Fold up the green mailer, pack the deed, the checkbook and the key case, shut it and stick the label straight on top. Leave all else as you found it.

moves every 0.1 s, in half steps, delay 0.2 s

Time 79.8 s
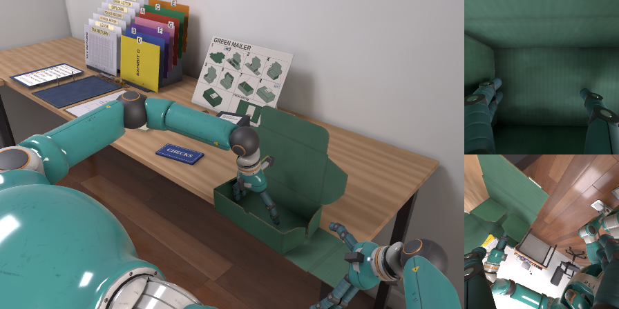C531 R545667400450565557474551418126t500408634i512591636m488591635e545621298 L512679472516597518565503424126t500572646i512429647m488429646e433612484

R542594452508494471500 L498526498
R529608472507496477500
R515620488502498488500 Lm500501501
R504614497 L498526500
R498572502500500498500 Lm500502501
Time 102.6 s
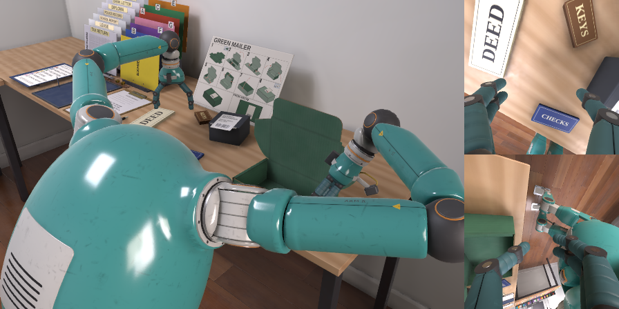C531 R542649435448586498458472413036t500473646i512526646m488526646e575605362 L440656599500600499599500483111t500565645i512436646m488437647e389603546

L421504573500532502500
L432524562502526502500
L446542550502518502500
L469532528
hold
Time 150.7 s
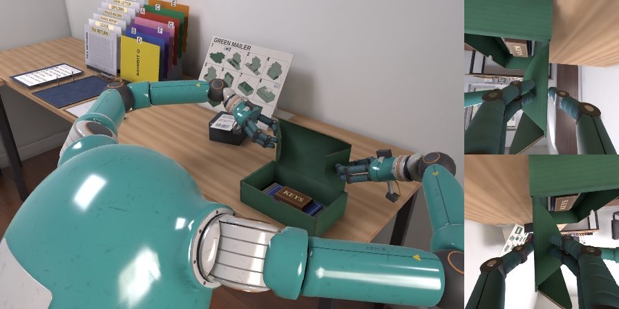C531 R569646471440542568425500434022t500480646i512519647m488519647e581629360 L527646511573542446560500580020t500518646i512481647m488481647e411622529

R493500511 L512500496
R493500509t500506498i500498499m500497499 L509500495t500495498i500503499m500504499
R495500507t500506498i500497499m500496499 L506500497t500495499i500503499m500505499
Ri500497499m500495499 Lt500495499i500503499m500505499
Rt500505499i500497499m500495499 Lt500495499i500503499m500506499
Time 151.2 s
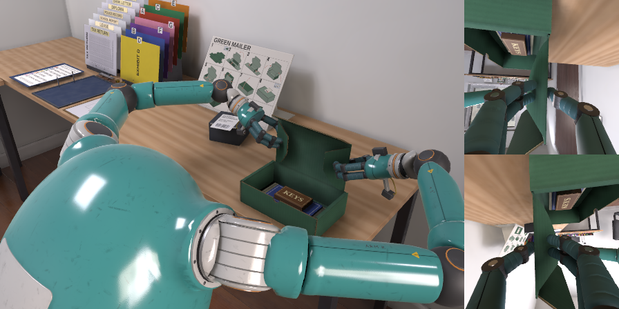C531 R568647473441542568425500434015t500484644i512515645m488517645e581629362 L530646509573542446560500580013t500514644i512485646m488483646e414623529

Rt500506498i500497499m500494498 Lt500494498i500504499m500507498
Rt500507498i500497499m500493498
Rt500507498i500497499m500492497 Lt500498499i500500501m500504499
Rt500507498i500497499m500491497 Lt500501501i500498501m500502500
Rt500505499i500498500 Li500498501
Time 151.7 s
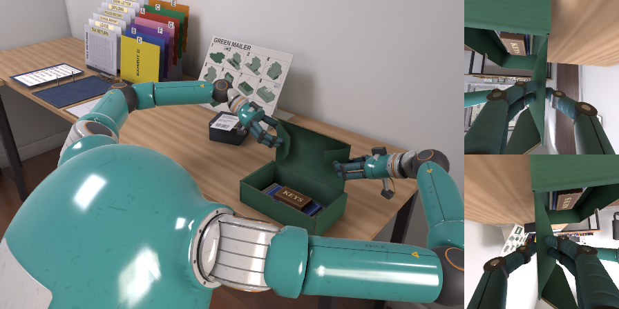C531 R568647474440542568425500434009t500487643i512511644m488516645e581629363 L530646509573542446560500580007t500511644i512489645m488485646e414623529

Rt500503499m500492498 Lt500501501i500498501
Rt500502500m500496499 Lt500501500m500502499
Rt500502500i500500501m500497500 Li500498501m500501500
R498500500502500498500t500500501i500502501m500499500 L500502500502500498500i500498500
R491504493511500490500t500499501m500499500 L493506493513500488500
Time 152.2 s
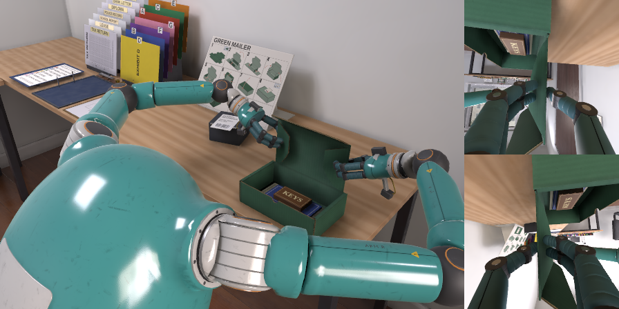C531 R567647474440542568425500434007t500488644i512510644m488514645e581629363 L530646509572542446560500580011t500513645i512486646m488484646e414623529

R484510484523500479500i500503501m500499500 L485510482523500479500t500501500
R479512479529500474500t500499500i500503501m500501500 L481512476529500474500i500499500
R479514477529500472500i500503501 L481510478529500474500m500501500
R481516478529500472500 L481512480529500474500t500498500
R481516480529500474500m500501501 L481514478529502472500t500495499i500501500
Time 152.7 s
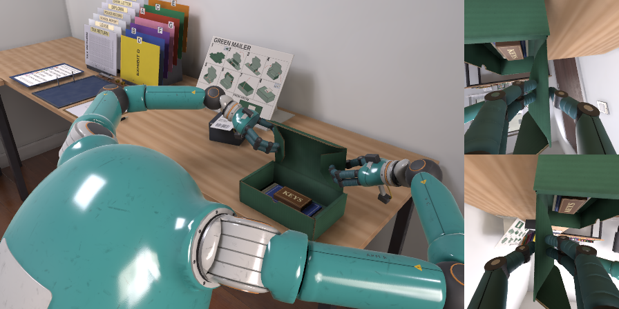C531 R564648471447539575426522436013t500484646i512513646m488514646e580631355 L527647506579539453558477578015t500516645i512484646m488484646e408624529

R481518478531500474500 L481516478529502472500
R483518478531500472500 L483518478529500474500t500495499
R483520480529500472500m500499500 L483520480529500474500t500496499
R483520482529500474500 L485520480529500474500t500497499
R490514487518500483500 L490514487518500481500i500499500m500501500
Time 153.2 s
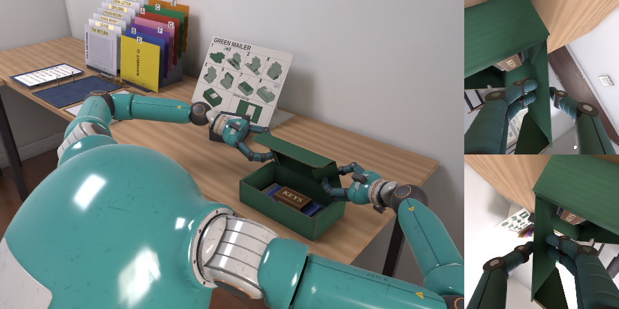C531 R560651465455529584437556447016t500482646i512514646m488516647e576636343 L523651501588530462548444567015t500516646i512485646m488484647e398627527

R497508494507502493500i500501500m500499500 Lt500498499
hold
Rt500503499
R500502500 Lm500500499
R500498500495500507500t500501500m500499500
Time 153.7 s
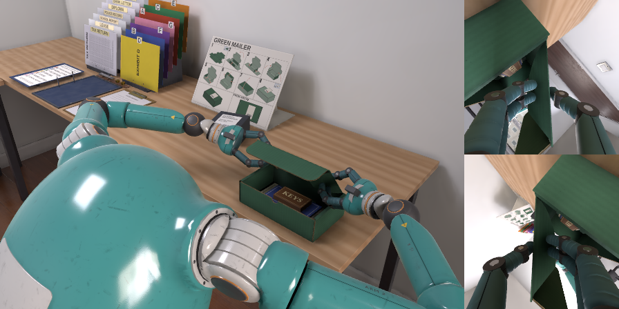C531 R558653464459524588443568454017t500482646i512515646m488516647e574641338 L521653499590524465542432560016t500517646i512484646m488484647e394632525

R502494500489502510500t500499500m500501500
R507494493491502507500t500498500i500502500m500502500 L500502500t500495498i500501500m500501500
R514498484t500497500i500504500m500503500 Lt500492497i500502499m500502500
R526498480498498500500t500496500i500505500m500504500 Lt500490497i500503499m500503500
R532492482496494499500t500489499i500511500m500510499e501488496 Lt500491497
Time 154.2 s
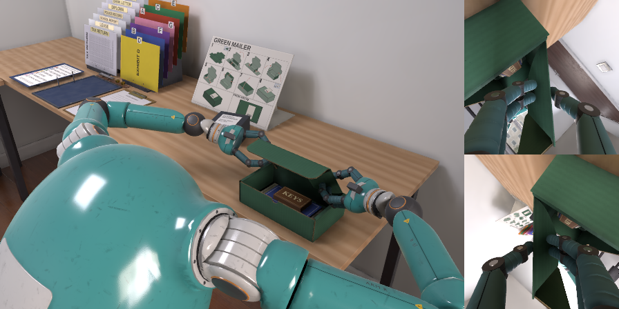C531 R559653462458527587440563451021t500480646i512516646m488519647e574638338 L521653499591524465541432560017t500518646i512485646m488483646e394632525

R535488489495490495500t500487499i500514500m500516499e507482507
R535484493493488491500m500516498e511484519 Lt500494498
R536486485495490493500m500508499e505488509 Lt500496499i500499501m500502500
R533486473496496499500i500503500m500500501 Li500498501
R508466469484502502500m500497501 Lt500497499m500501500
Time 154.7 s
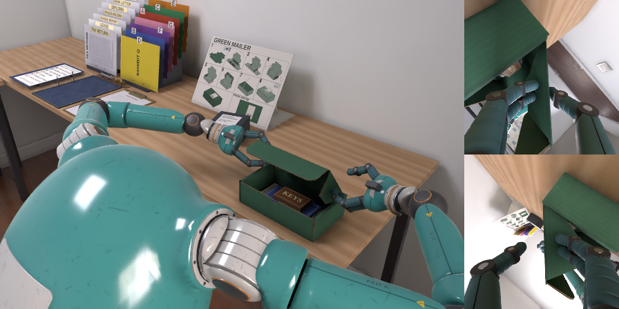C531 R566650459454532583445563445048t500467646i512530646m488534646e575635338 L521653499591524465541432560014t500516646i512487645m488483647e394632525

R476442473468504504500
R457428478455504508500m500498500 Lt500497499i500499500
R453430480447504509500
R451440493443504510500 Lt500497499i500499500
R445452509443506510500
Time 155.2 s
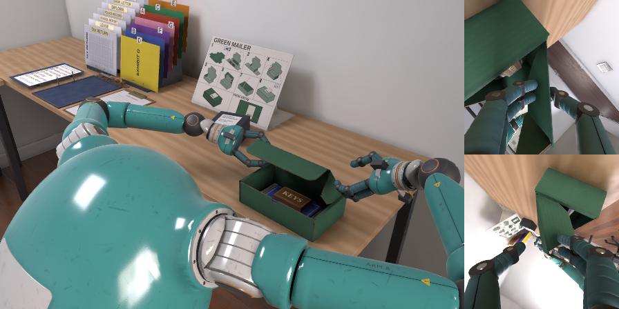C531 R565640452453547574443549433051t500465645i512533646m488534647e576619336 L521653499591524465542432560016t500517646i512485646m488483647e394632525

R439478539443508510500
R436500563443508510500
R433514574441506510500
R433518574443506510500
R435526569450506507500
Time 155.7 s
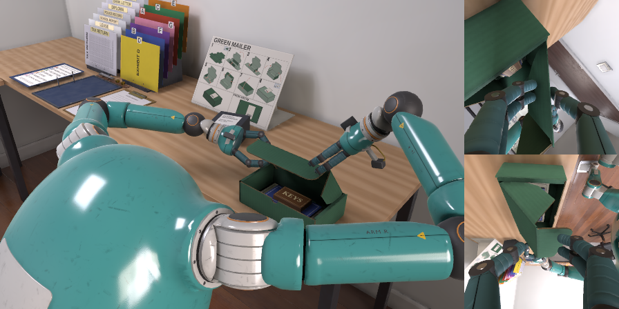C531 R548632459451577540436499423051t500465645i512533646m488534647e581613360 L521653499590524465542432560017t500518646i512484646m488483647e394632525

R438534563458504506500
R461524538474502503500
R486510514
Li500499500
hold
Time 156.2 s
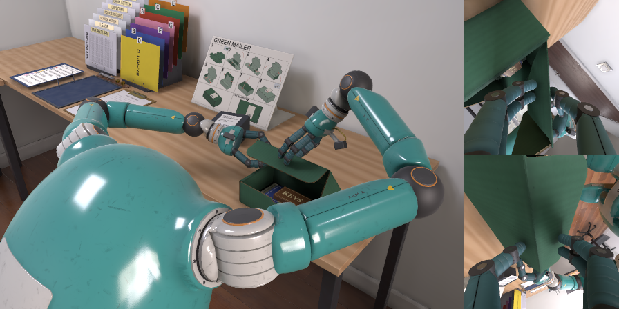C531 R535638472447584512435469431051t500465645i512533646m488534647e576612395 L521653499590524465542432560017t500518646i512484646m488483647e394632525

R500502500i500499501
R497506496509500493500
R495512493518500485500 Lt500496499i500501500
R495518495521502479500
R498520498521502479500i500499500 L502500500
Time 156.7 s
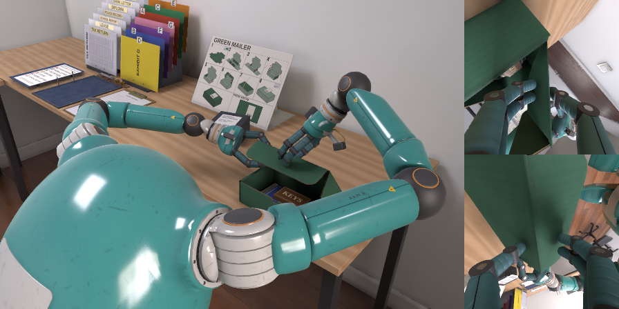C531 R534638472449585514434472430051t500465645i512534647m488534647e577612394 L521653499590524465542432560017t500517646i512483646m488483647e394632525

R503522504518500483500
R507524507513498488500
R513526510505500495500
R514528514500500502500 Li500499500
R512522511498500502500i500497499
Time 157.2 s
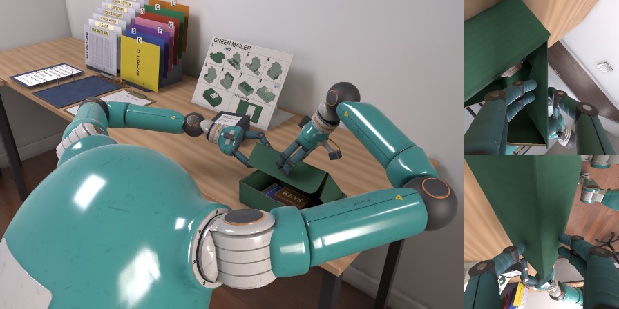C531 R535644473463588529431495428052t500465645i512534647m488534647e579612387 L521653499590524465542432560015t500515646i512484646m488482647e394632525

R507512505498500500500 Lt500500499
Ri500495499
Rt500502500i500497500m500498500
Rt500506499i500495500m500495499 Lt500499500i500501500m500503499
Rt500508499i500494500m500494499 Lm500502499
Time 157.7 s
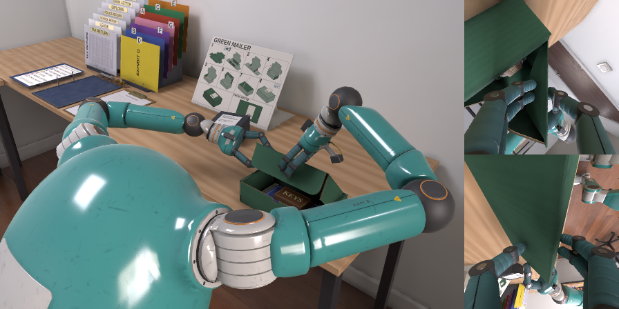C531 R536647474462588528431494428052t500465645i512536646m488534647e578614388 L521653499590524465542432560016t500515645i512484646m488482647e394632525

Rt500506499m500495499 Lt500500501i500499500m500500501
Rt500504500i500496500m500497500 Lt500502500i500498500m500498500
Rt500502500i500497500m500499500 Lt500503500i500496500m500497500
Rt500501500i500498500 Lt500505499i500495500m500496499
Rt500500499i500499500 Lt500509500i500492500m500493499
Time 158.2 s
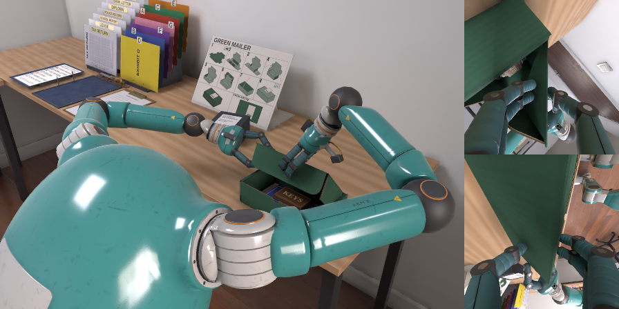C531 R536647474462588529431494428049t500468645i512535647m488532647e578614388 L521653499590524465542432560017t500516645i512483646m488480648e394632525

Rm500500499 Lt500516500i500485500m500484499
Lt500518500i500483500m500479498
Rt500501500m500499500 Li500488500m500481498
Rt500504500i500494500m500497500 Lt500507500m500487499
Rt500507499i500492499m500494499
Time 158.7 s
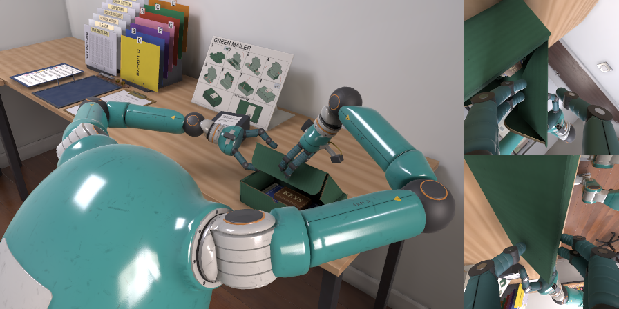C531 R536647474462588529431494428051t500467645i512537646m488533646e578614388 L521653499590524465542432560054t500534645i512466646m488461646e394632525

Rm500494499 Lm500498500
Rt500505499i500494499 L496500503498502502500i500499500m500501500
Rt500503500i500496500m500498500 L493496505497502504500m500504501
Rt500502500i500497500m500499500 L485496510495502505500m500505501
Rt500501500i500498500 L480498517m500507501
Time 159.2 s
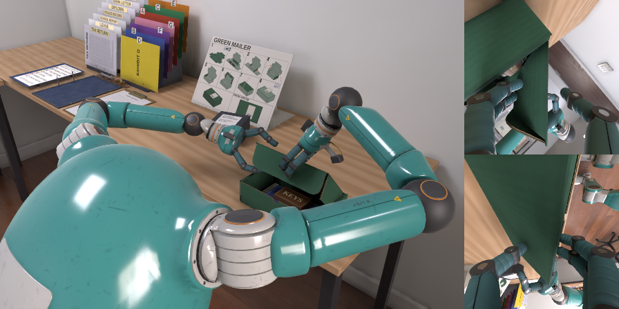C531 R537647475462588529431494428048t500468645i512535646m488531646e578614388 L520653499590525464543433561064t500539645i512463646m488453645e394632525

Rt500501500m500500501 L479500523500502502500m500507501
Rt500501500i500498500 L481496527503504504500m500506500
Rt500500501i500498500 L484490532505508505500m500505500
Ri500498500 L491486536507512507500m500502500
Rm500500499 L487486536507512507500
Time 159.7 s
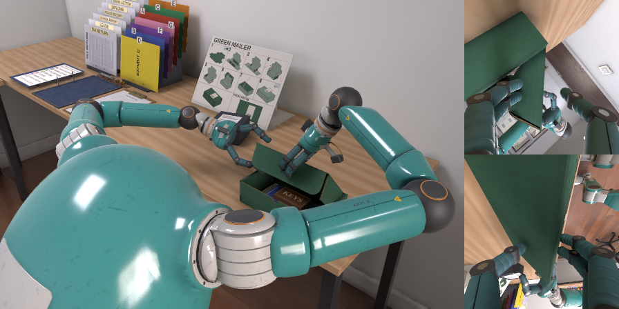C531 R536647474462588529431494428050t500467645i512536647m488533647e578614388 L515652505588528461547435560060t500539645i512462646m488461646e390632524

L477488535
L488498548508510497500
Rt500500499m500499500 L525512569517524490500
R502504502 L553522580522534487500
Rt500502499i500496500m500498500 L558524575522534487500
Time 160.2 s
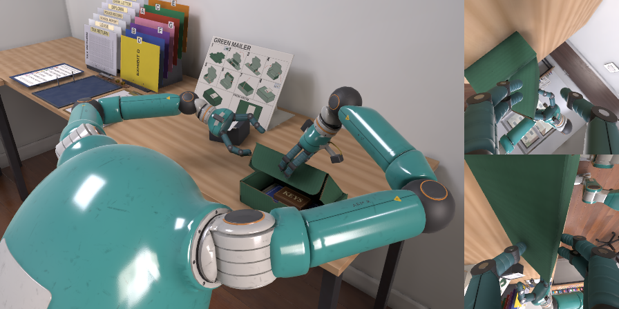C531 R536647474462588529431494428052t500466646i512537647m488533646e579614388 L512649516583532454554431549059t500539645i512462646m488462647e390632524

Rt500504499i500493499m500495499 L551522568521532489500
Rt500505499i500492499m500494499 L555524547521530489500
L563532522520530487500
Ri500494500m500496500 L570538499522532487500
Rt500503500i500496500m500498500 L574540466524534487500
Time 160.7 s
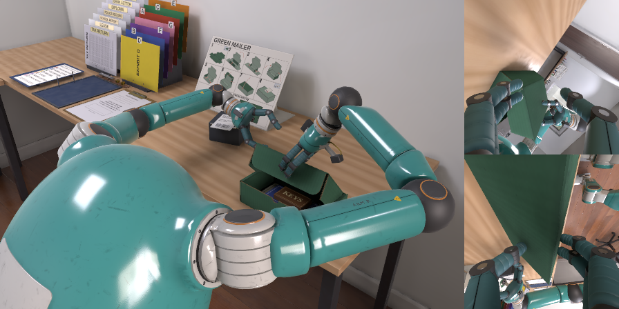C531 R536647474462588528431494428049t500468645i512536646m488532646e578614388 L527655532570533437554418517059t500539645i512462646m488462647e422641526

Rt500502500i500497500m500499500 L578538433526536486500
Rt500501500i500498500 L573536413524534487500
Rt500500501 L566528402522530487500
Rm500500501 L557520398515518492500
Ri500498500 L549510403506506497500
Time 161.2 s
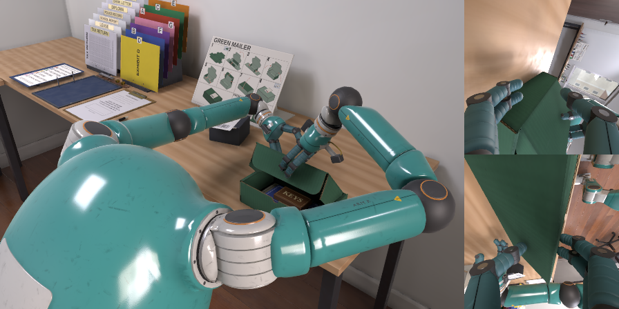C531 R537647474462588529431494428049t500467645i512536647m488532646e578614388 L546665517552540425543411483059t500539645i512462646m488462647e454638516

L530506437
Ri500498500m500499500 L511500476
Rt500500499
hold
hold
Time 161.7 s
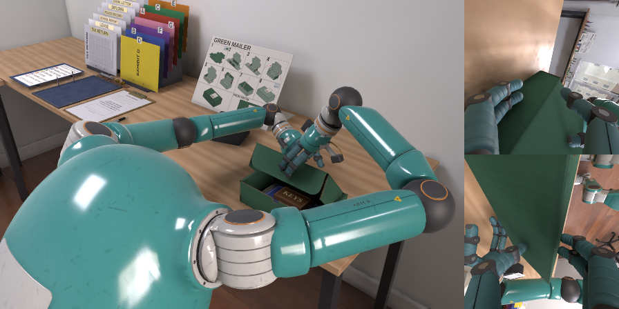C531 R537647474462588529431494428051t500467646i512537647m488533647e578614388 L554667500549542424539411476059t500539645i512462646m488462647e458642513

Rm500499499
R501510496503500496500i500499500 L500502498
R503520490511500488500i500500501m500500501 L499502490
R502526486516500486500t500499500i500501500m500501500 L498500484
R498524486514500486500 L498500482
R497522490512500486500m500499500 L498500486
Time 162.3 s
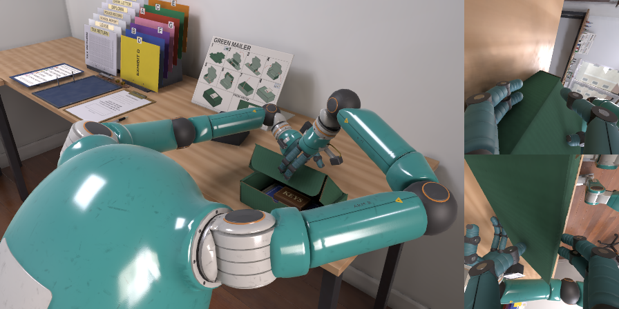C531 R536648474464588530431497428052t500467645i512538647m488533647e579614386 L554667499549542424539411477059t500539645i512462646m488462647e457643513

R497522492513500488500
R495522493513502488500t500502500m500497499
R495522493513502488500t500505500i500494500m500493499
R495522495513500488500t500509499i500491499m500491498
R495522495511500488500t500507499i500493499m500492499
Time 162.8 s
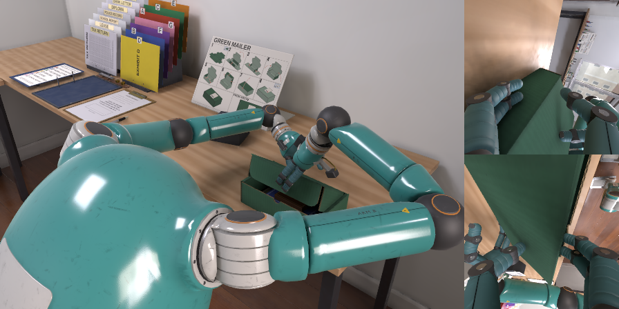C531 R535654471476587543432517429055t500466645i512540647m488536647e580616379 L554667497550542424539411476059t500539645i512462646m488462646e455644514

R493522491509500489500t500504499i500497499m500495499
R490522487509500491500i500498500
R490518489505500495500t500503500i500499500m500497500
R495512495502500498500t500503500i500499500m500498500e500498498
Rt500505500 L500500498
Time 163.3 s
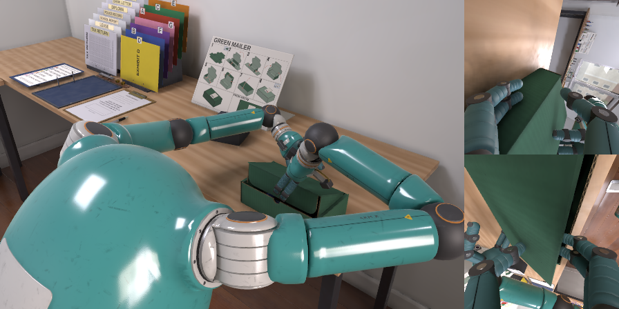C531 R534658469485584553435532431053t500466645i512538646m488534646e581618375 L554667496549542424539411476059t500539645i512462646m488462646e455644514

Rt500507499i500497500m500496499
R500504500
R500506498487500506500t500504500i500499500m500498500
R499510494464502515500t500499500i500499500m500500501
R499514494446502521500i500501500m500501500
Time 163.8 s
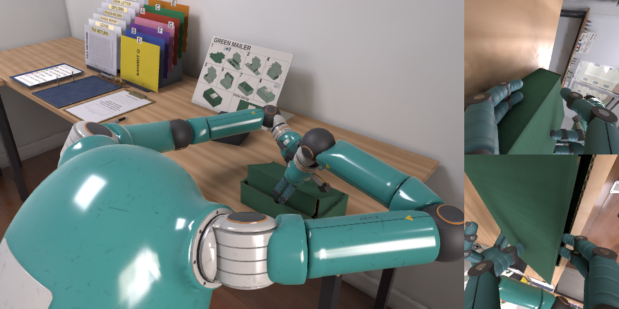C531 R533659468486583554435534432055t500465645i512539647m488535647e581617374 L554667496549542424539411476059t500539645i512462646m488462646e455644514

R497518496442502522500m500499500
R498518498448500519500t500501500i500499500
R498520500458500516500i500497500
R498518500473500510500t500502500
R498518498485500506500
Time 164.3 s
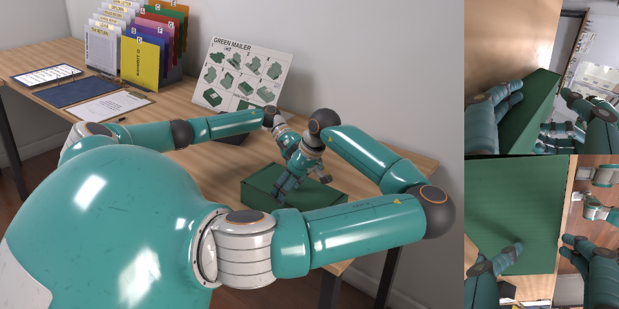C531 R532662467473595518432495427058t500462645i512539647m488535647e578617389 L554667496549542424539411476059t500539645i512462646m488462646e455644514

Lm500500501
Rt500502501i500499500
R495520495
R495508495t500508501i500492500m500491500 L490490515500494500500t500492500i500508500m500508500
R497484494t500511501i500488500m500488500 L470470544500484498500t500488500i500512500m500512499
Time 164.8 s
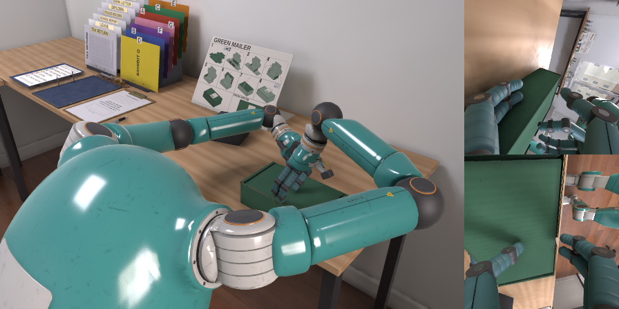C531 R533662467470595509432485428055t500464644i512537647m488535647e577617393 L554667496549542424539411476059t500539645i512462646m488462647e455644514

R513464494496500497500t500512501i500488500m500487500 L451456569502472498500t500488500i500512500m500513499
R544452494502500484500t500511500i500488500m500494500 L443456574504462499500e387484547
R567454491504500473500t500505500i500495500m500494500 L443462572504454499500t500494498i500504499m500505499
R575458490506502469500m500498500 L443468574504452497500t500497500i500502500m500503500
R575458490506502467500t500505499i500497499m500494499 L442474576504452497500t500495499i500503499m500503499
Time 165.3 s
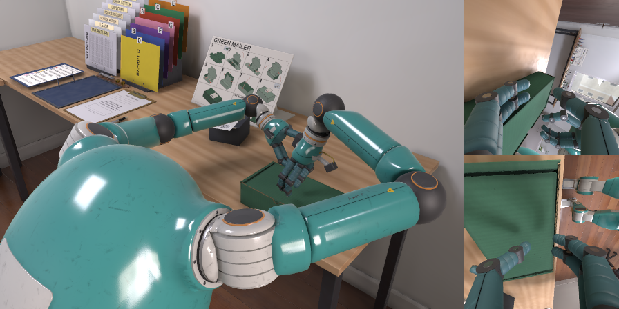C531 R536656466475596508432488428030t500476646i512524647m488523647e577612393 L545659508563543435543411483035t500526645i512474646m488474647e438643522

R575460488504500467500t500501500i500499500m500498500 L442476578502452498500t500488497i500510498m500509498
R573460488504500469500t500504499i500496499m500496499 L444478576502454498500t500500501i500500501m500501500
R573460490506500469500t500499500i500499500m500501500 L446478578504454499500t500494498i500505499m500506499
R556470493505500475500 L450482579504452499500t500505502i500498501m500498501
R528486496502500488500 L452486581504452499500i500499501m500498501
